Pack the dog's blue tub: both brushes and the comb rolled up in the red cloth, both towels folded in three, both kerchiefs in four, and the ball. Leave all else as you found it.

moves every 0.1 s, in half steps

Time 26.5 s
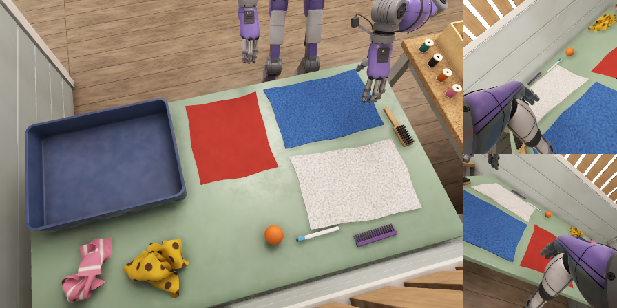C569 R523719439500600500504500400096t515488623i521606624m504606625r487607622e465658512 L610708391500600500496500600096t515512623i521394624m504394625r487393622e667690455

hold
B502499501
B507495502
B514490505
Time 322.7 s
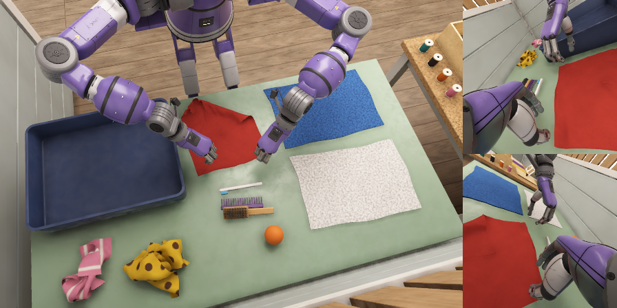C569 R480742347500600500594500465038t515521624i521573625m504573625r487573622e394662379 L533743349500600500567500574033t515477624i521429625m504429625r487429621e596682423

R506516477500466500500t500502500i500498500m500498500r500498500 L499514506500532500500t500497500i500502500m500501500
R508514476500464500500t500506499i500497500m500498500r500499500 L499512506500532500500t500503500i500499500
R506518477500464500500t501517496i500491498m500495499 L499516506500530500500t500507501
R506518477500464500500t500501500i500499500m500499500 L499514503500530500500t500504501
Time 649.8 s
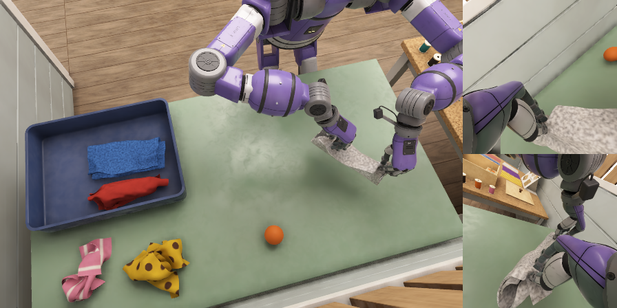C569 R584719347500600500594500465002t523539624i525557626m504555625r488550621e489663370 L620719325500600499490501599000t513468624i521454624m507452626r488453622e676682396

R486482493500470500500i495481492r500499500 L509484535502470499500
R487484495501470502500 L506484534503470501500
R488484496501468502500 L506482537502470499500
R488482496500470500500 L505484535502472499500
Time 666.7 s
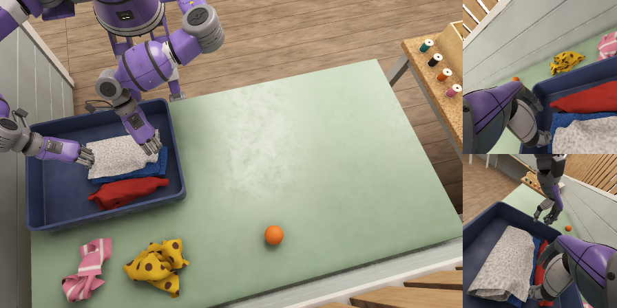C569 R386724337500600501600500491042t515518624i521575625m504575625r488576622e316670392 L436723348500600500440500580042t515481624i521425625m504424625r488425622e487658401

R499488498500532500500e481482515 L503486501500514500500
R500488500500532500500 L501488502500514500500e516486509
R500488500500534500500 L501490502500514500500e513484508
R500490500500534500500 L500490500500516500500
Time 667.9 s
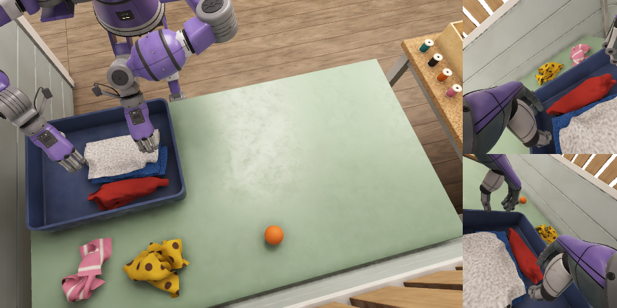C569 R386717337500600500566500425042t515518624i521575625m504575625r488576622e310662398 L437718348500600500471500596042t515481624i521425625m504424625r488425622e496654406

R500496500500530500500 L501496502501514502500
R500498500500520500500e502490499 L502498499500508500500
hold
hold
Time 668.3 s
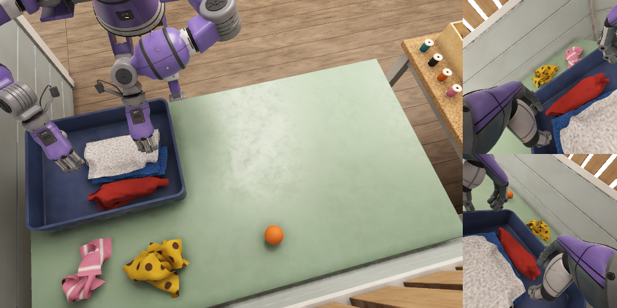C569 R386717336500600500555500416042t515518624i521575625m504575625r488576622e310661398 L437717348500600500477500597042t515481624i521425625m504424625r488425622e498654407

hold
B501500500
B507499500
L500500500 B519497501
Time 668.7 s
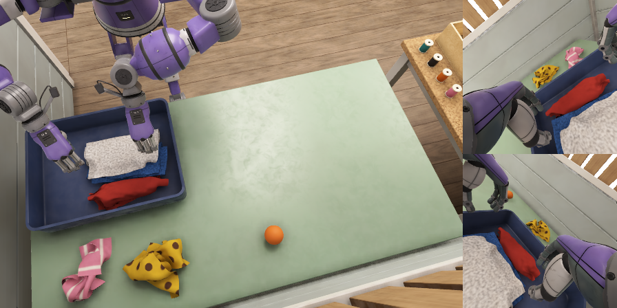C569 R386716335500600500555500416042t515518624i521575625m504575625r488576622e310661397 L437716347500600500477500597042t515481624i521425625m504424625r488425622e498654406

R501502494 B534496502
B546494503
B553493503
B559492504
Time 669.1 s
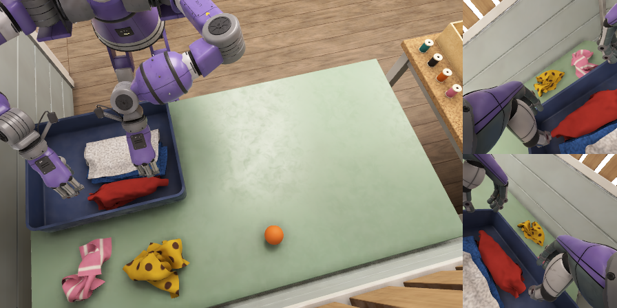C569 R389717314500600500555500417042t515518624i521575625m504575625r488576622e312661378 L440717326500600500476500597042t515481624i521425625m504424625r488425622e500654388

B561492504
B559492504
B552492503
B543494502
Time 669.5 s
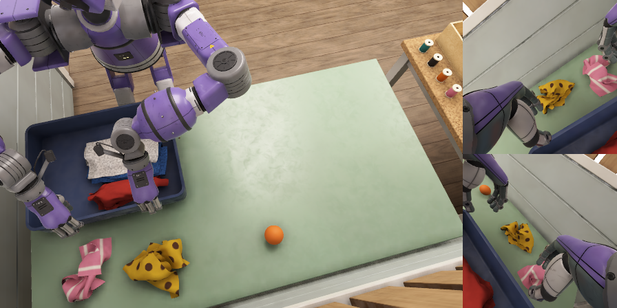C569 R392717290500600500556500417042t515518624i521575625m504575625r488576622e315661351 L443717303500600500475500597042t515481624i521425625m504424625r488425622e503654364

B532496502
B518497501
hold
hold
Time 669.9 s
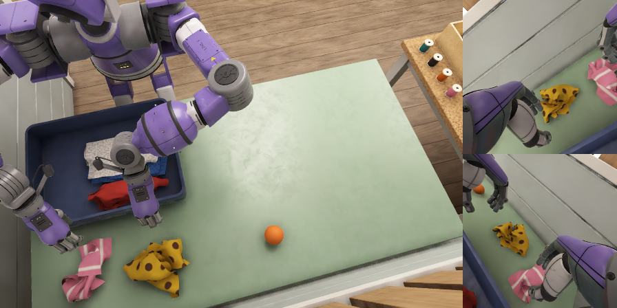C569 R393717281500600500557500418042t515518624i521575625m504575625r488576622e316661342 L444717295500600500475500597042t515481624i521425625m504424625r488425622e504654355

hold
hold
hold
hold
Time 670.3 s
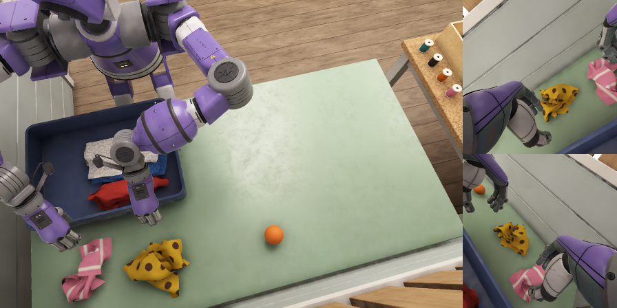C569 R393717282500600500557500418042t515518624i521575625m504575625r488576622e316661342 L444717295500600500475500597042t515481624i521425625m504424625r488425622e504654355

hold
hold
hold
hold
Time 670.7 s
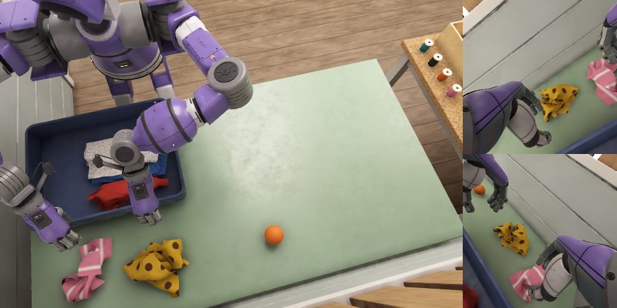C569 R393717282500600500557500418042t515518624i521575625m504575625r488576622e316661342 L444717295500600500475500597042t515481624i521425625m504424625r488425622e504654355

Lt500502500i500497501
Lt500510501i501488502m500493501r500508497
Lt500521501i502480501m501482502r500524483
Lt500526499i502479499m502474500r502535459
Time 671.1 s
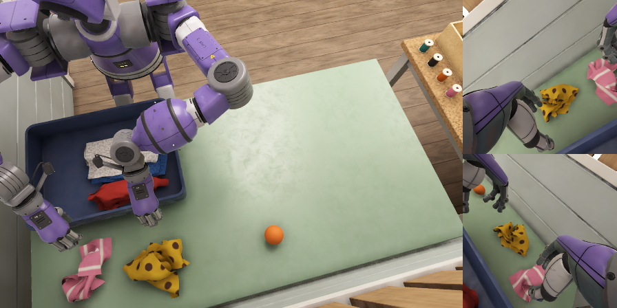C569 R393717282500600500557500418042t515518624i521575625m504575625r488576622e316661342 L444717295500600500475500597072t515497626i522408627m504411627r488444610e504654355

Lt500520497i502483497m502478498r502524453
Lt500511498i501490498r502508466
hold
Lm500498500r500499495
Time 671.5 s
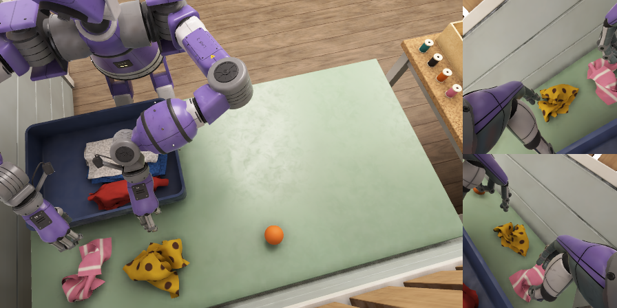C569 R393717282500600500557500418042t515518624i521575625m504575625r488576622e316661342 L444717295500600500475500597096t515512623i524394624m506394625r490460567e504654355

hold
Lr500500499
Lt500493501i500501500m500503500
L498504494500510500500t500488501i500507501m500508500
L497508485500522500500t500484501i500512501m500513500
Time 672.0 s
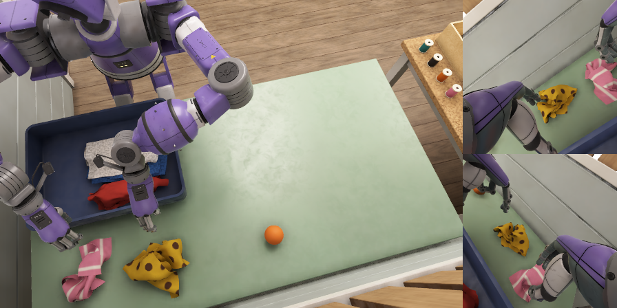C569 R393717282500600500557500418042t515518624i521575625m504575625r488576622e316661342 L444717294500600500480500598089t515503624i524400625m506399625r490460566e504654355

L498510479500528500500t500486500i500514500m500513500
L498512479500530500500t500487500i500512500m500513500
L498514482500530500500t500487500i500511500m500512500
L498514482498528501500t500487500i500513500m500512500
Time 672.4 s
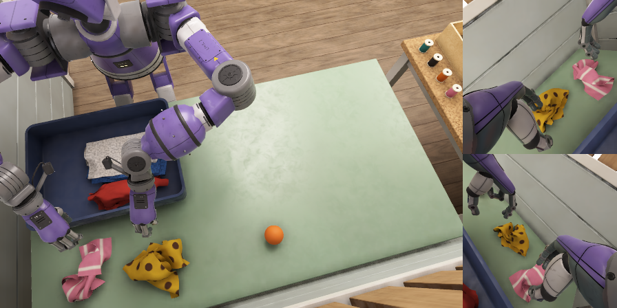C569 R393717282500600500557500418042t515518624i521575625m504575625r488576622e316661342 L443720290501600500502500600055t515486624i524416625m506416625r490460566e506657356

L497514481498528501500t500489500i500512500m500512500
L498514482500530500500t500491500i500512500m500512500e504504502
L498514482501530502500t500492500i500511500m500512500
L498516482499528503500t500497499i500503499m500502499
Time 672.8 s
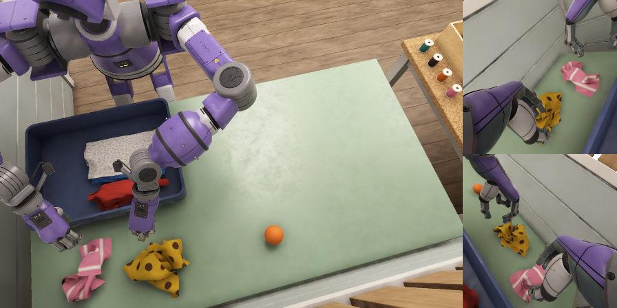C569 R393717282500600500557500418042t515518624i521575625m504575625r488576622e316661342 L443723286500600500524500597028t515474624i524432625m506431625r490460566e507659356

L498518482498528501500t500502500i500501500m501500500
L498518482500530500500t500501500m501500500
L499518484500530500500t501490498i499506499m500506499r500500499
L497520485500530500500t500500501i500501500m500500501r500500501
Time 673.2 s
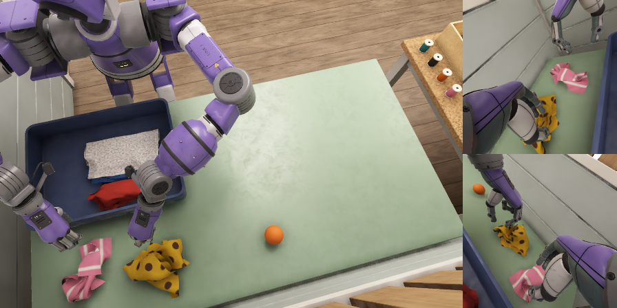C569 R393717282500600500557500418042t515518624i521575625m504575625r488576622e316661342 L442727283500600500545500589022t516471623i523434625m506433624r490460565e506663355

L497518485498528501500t500499500i500501500m499500500r500500501
L497520485498530501500t500490498i500506499m500505499r500500498
L498520487500530500500t500499500i500499500m500501500r500500499
L498522487500528500500t501491498i500504499m500504499r500500499
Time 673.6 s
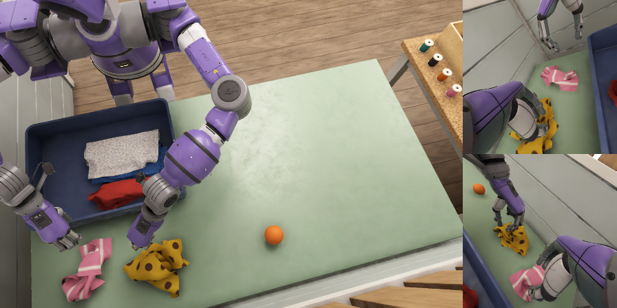C569 R393717282500600500557500418042t515518624i521575625m504575625r488576622e316661342 L442732279500600500564500577018t515467623i523435625m506435625r490460565e504668354

L498524487500530500500t500506501i500497501m500498501r500500501
L499522488500530500500m500499501
L499524488500530500500
L499524488499528498500
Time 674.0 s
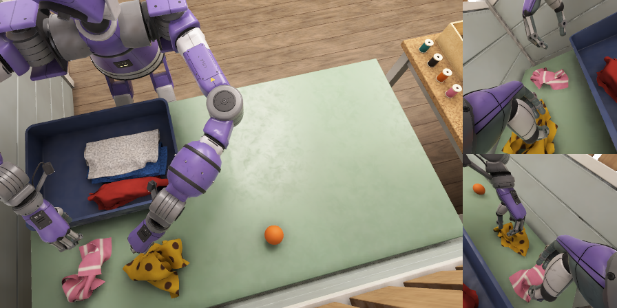C569 R393717282500600500557500418042t515518624i521575625m504575625r488576622e316661342 L441737277500600501579500561023t515472624i523434625m506434625r490460566e500676352

L499524488499528498500
L499524488500530500500
L500526490500530500500
L499528491498530501500
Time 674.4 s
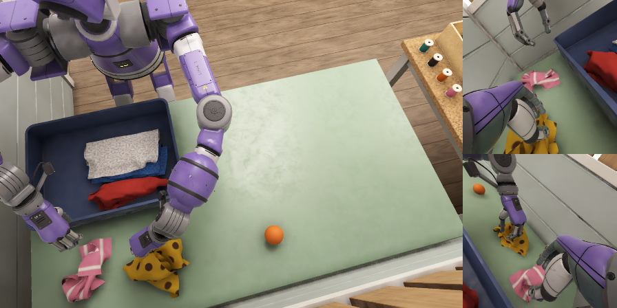C569 R393717282500600500557500418042t515518624i521575625m504575625r488576622e316661342 L441742274500600500591500542023t515472624i523434625m506434625r490460566e492682349

L499526491498528501500
L499526491499528498500
L499518496499520498500
L499508498
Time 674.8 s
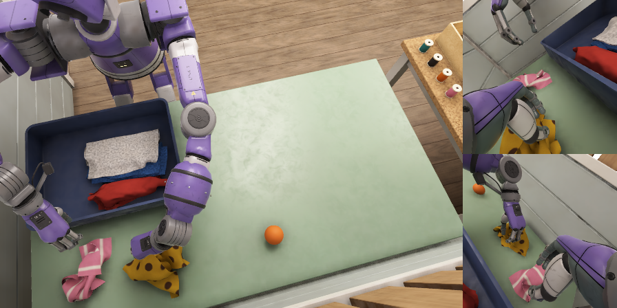C569 R393717282500600500557500418042t515518624i521575625m504575625r488576622e316661342 L441747273500600500597500526023t515472624i523434625m506434625r490460566e481686347

hold
hold
L502518499
L502536496
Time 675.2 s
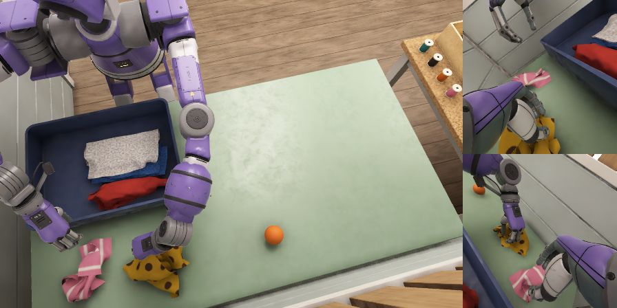C569 R393717282500600500557500418042t515518624i521575625m504575625r488576622e316661342 L441750273500600500596500526023t515472624i523434625m506434625r490460566e480687346

L502540496
L501532497
L502526499
L500520500
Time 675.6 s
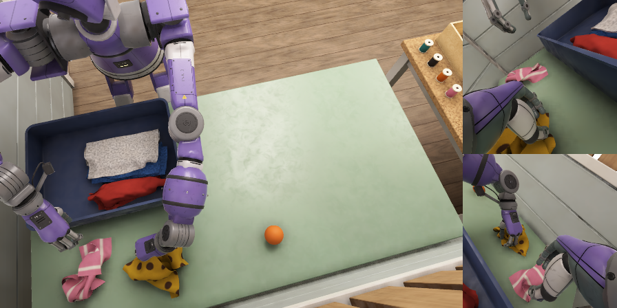C569 R393717282500600500557500418042t515518624i521575625m504575625r488576622e316661342 L442756273500600500596500526023t515472624i523434625m506434625r490460566e473690346

L500512500
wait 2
Lm500499500
Lt499499500i500502500m500502500
Lt500496500i500504500m500504500
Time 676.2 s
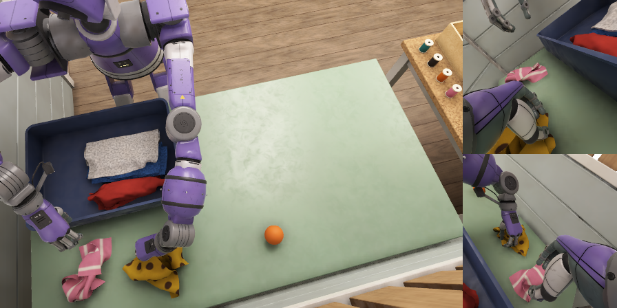C569 R393717282500600500557500418042t515518624i521575625m504575625r488576622e316661342 L441756272499600500596501526023t515472624i523435625m506435625r490460566e471690346

Lm500504500
Li500504500m500505500
Lt500497500i500504500m500504500
Lt500497500i500504500m500505500
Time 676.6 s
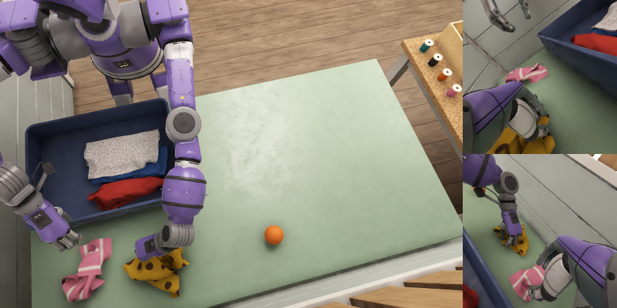C569 R393717282500600500557500418042t515518624i521575625m504575625r488576622e316661342 L441756272499600500596501526013t515468624i523440625m506441625r490460566e471690346

Lt500497500i500504500m500505500
Lt500496500i500504500m500505500
Li500505500m500505500
Lt500496500i500505500m500505500
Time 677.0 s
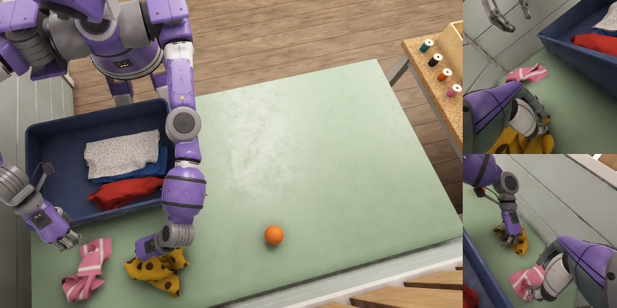C569 R393717282500600500557500418042t515518624i521575625m504575625r488576622e316661342 L441756272499600500596501526004t515465624i524445625m506447625r490460566e471690346

Lt500496500i500505500m500505500
Lt500496500i500505500m500505500
Lt500496500i500505499m500504500
Lt500495500i500505499
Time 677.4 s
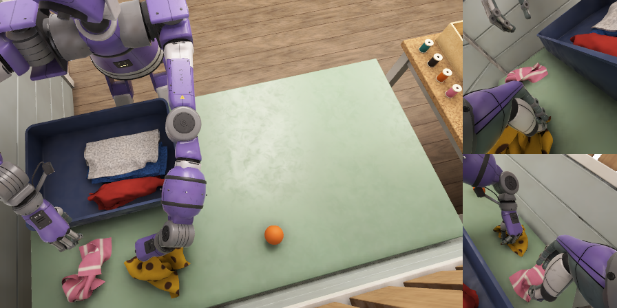C569 R393717282500600500557500418042t515518624i521575625m504575625r488576622e316661342 L441756272499600500596501526000t515462625i524451625m506452625r490460566e471690346

Lt500495500
Lt500494500
Lt500493499
Li499500500m500502499
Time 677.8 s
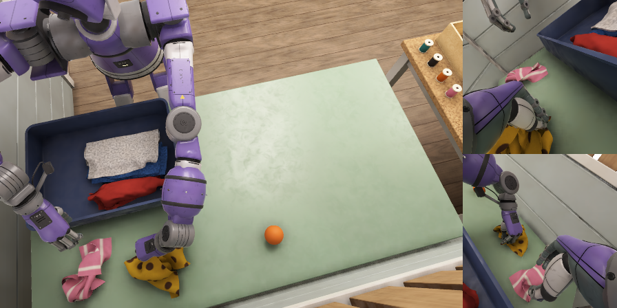C569 R393717282500600500557500418042t515518624i521575625m504575625r488576622e316661342 L441756272500600500596500526000t515459626i525452625m506452626r490460566e471690346

Lt501485494i497506498m499507496r500500499
Lt503474488i496511495m498512493r500500497
Lt504468483i495515493m497516490
Lr500500497
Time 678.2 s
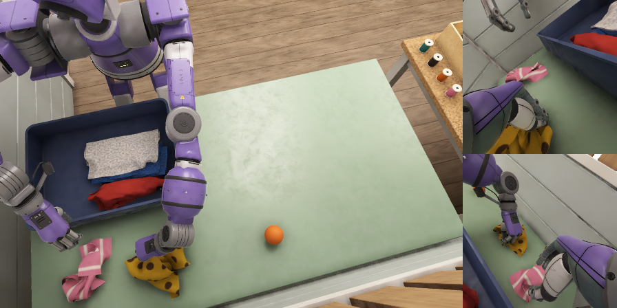C569 R393717282500600500557500418042t515518624i521575625m504575625r488576622e316661342 L441757272500600500596500526000t516455624i525452625m506454625r490460563e471690346

Lr500500497
hold
Lr500500497
hold
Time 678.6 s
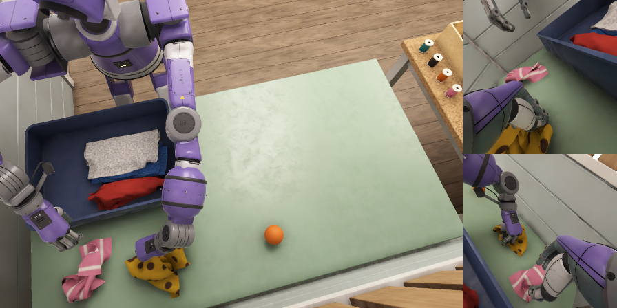C569 R393717282500600500557500418042t515518624i521575625m504575625r488576622e316661342 L441757272500600499596500526000t516455624i524451625m506454625r490459559e471690346

Lr500499497
hold
hold
Lr500499499
hold
Lr499499499
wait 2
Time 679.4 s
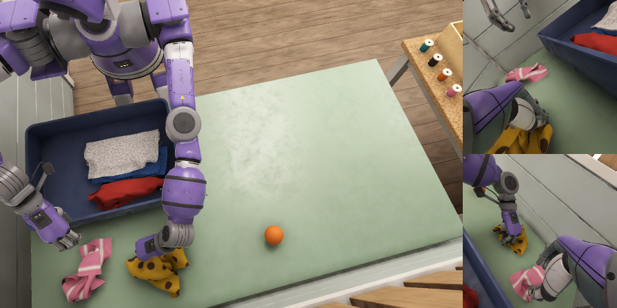C569 R393717282500600500557500418042t515518624i521575625m504575625r488576622e316661342 L441757272500600499596500526000t516455624i524451625m506454625r489457556e471690346

hold
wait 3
L499492503
L501480504
L502470506t503472485
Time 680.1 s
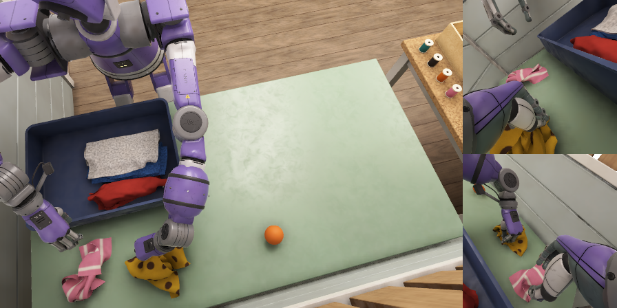C569 R393717282500600500557500418042t515518624i521575625m504575625r488576622e316661342 L441754273500600500596500526000t516454624i524451625m506454625r489457556e475690346

L500468507e541482504
L500468507m498514491e534480501
L502470506e527484501
L502482503e514492500
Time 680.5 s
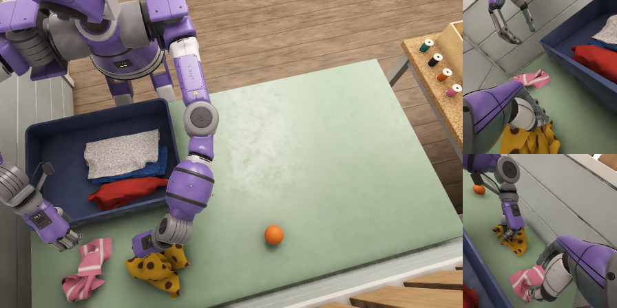C569 R393717282500600500557500418042t515518624i521575625m504575625r488576622e316661342 L442747274500600499596500526000t515454624i524451625m506454625r489457556e483686347

Lt500503501i499498500m501495501r501501503
Lr501502506
Lt500497499i499502499m500498499r500502507
Lt501486495i498508497m499505497r500499499
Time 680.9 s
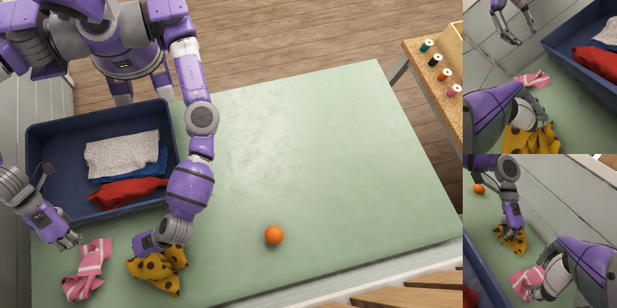C569 R393717282500600500557500418042t515518624i521575625m504575625r488576622e316661342 L442747274500600500596500526000t516456624i524449626m506451625r490459562e484686347

Lt500489496i498507498m500504498r500500497
Lt500497499i499503499m500501500r500499497
Lt500501499i499502499m500499500r500499498
Li499501499m499499500r500500502
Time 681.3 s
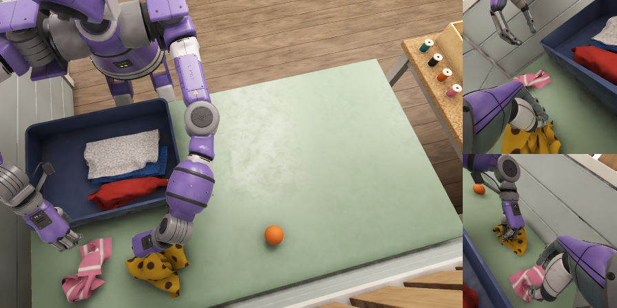C569 R393717282500600500557500418042t515518624i521575625m504575625r488576622e316661342 L442747274500600500596500526000t516456624i524449626m506451625r490458558e484686347

Lt500499499i499502499r500501503
Lt500497499
L502484499
L505464497
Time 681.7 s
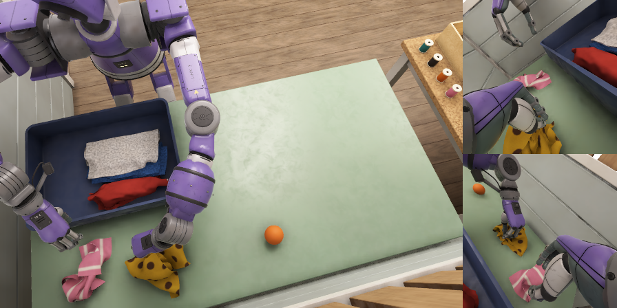C569 R393717282500600500557500418042t515518624i521575625m504575625r488576622e316661342 L442745274500600500596500526000t516456623i524448626m505450625r490459561e484685347

L505468497
L501486497t500498499
hold
hold
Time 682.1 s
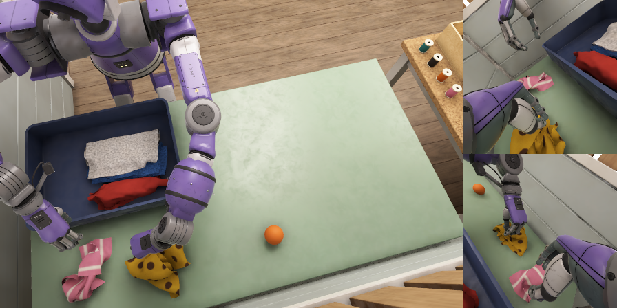C569 R393717282500600500557500418042t515518624i521575625m504575625r488576622e316661342 L442742274500600500596500526000t516456623i524448626m505450625r490459561e485683347

Lr500500499
Lt500502501i501496502m500498501
Lt500515503i503484504m500489504r500503509
Lt499535504i501465503m500468506r499497537
Lt499547500i498456498m499458503r498464558
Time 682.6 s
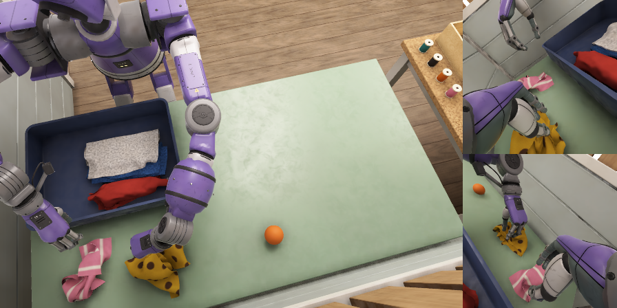C569 R393717282500600500557500418042t515518624i521575625m504575625r488576622e316661342 L442742274500600500596500526039t515480628i526423630m505428630r489462587e485683347

Lt500536498i497468497m498461498r498436548
Lt500525495i496484496m499478496
Lt500512497i497491497m500489497r499468501
Lm500493498r500487498
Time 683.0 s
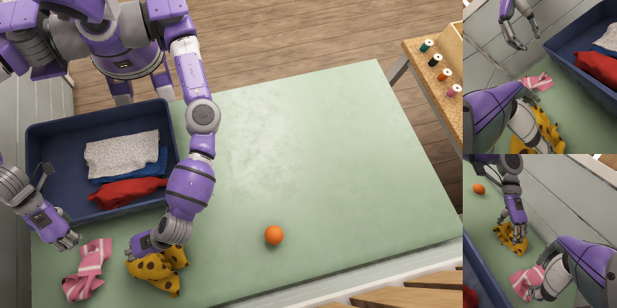C569 R393717282500600500557500418042t515518624i521575625m504575625r488576622e316661342 L442742274500600500596500526096t515512623i522396625m504397627r487398623e485683347

Lt500501500
Lt500498501i500504501m500499499r500500499
L502502499t500493501i500512501m500507499r500508500
L502504499t500488501i500515501m500511499r500511500
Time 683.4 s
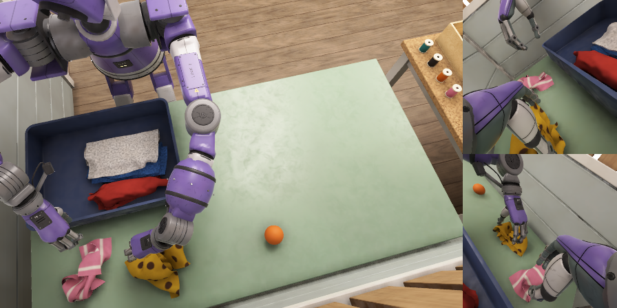C569 R393717282500600500557500418042t515518624i521575625m504575625r488576622e316661342 L442742273500600500596500526091t515507624i521404626m504399625r488399622e485683347

L502506499t500488501i500512500m500512500r500512500
L502506499t500487500i500511500m500512500r500511500
L502506499t500488500i500512500m500512500r500511500
L500506500t500488500i500512500m500512500r500512500
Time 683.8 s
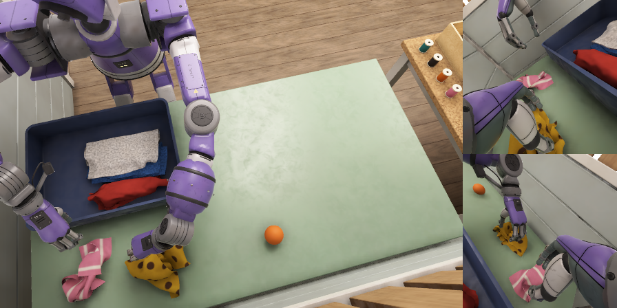C569 R393717282500600500557500418042t515518624i521575625m504575625r488576622e316661342 L443743273500600500596500526059t515491624i521420625m504415625r488414622e484684347

L499506498t500488500i500512500m500512500r500512500
L499506498t500489500i500511500m500512500r500512500
L500506500t500490500i500505500m500512500r500511500
L500506500t500492500i500503500m500505500r500505500
